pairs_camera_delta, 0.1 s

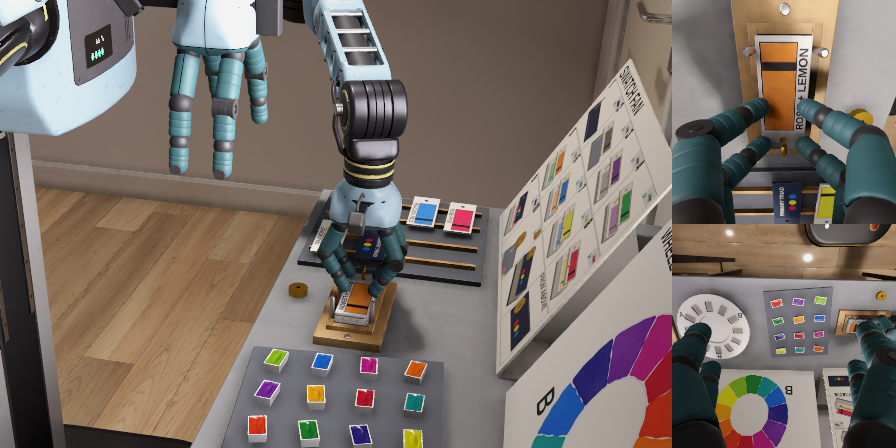R -101 -81 816, -3 90 44, 16 -43 89, 112, tips 19 -66 131, 19 66 131, -19 66 131, -19 -66 131. L 32 66 1150, -5 89 45, -98 -13 15, 21, tips 19 18 130, 19 -19 131, -19 -19 131, -19 18 131. Base. Camera 611, 3 -90 -44

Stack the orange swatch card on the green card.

L: position x=+0 y=+1 z=+1 grip=-15 thumb thumb_x=+0 thumb_y=+3 thumb_z=-1 index index_x=+0 index_y=+1 index_z=-1 middle middle_x=+0 middle_y=+0 middle_z=-2 ring ring_x=+0 ring_y=+0 ring_z=-2 | base forward=+0 left=+0 turn_left=+0.0
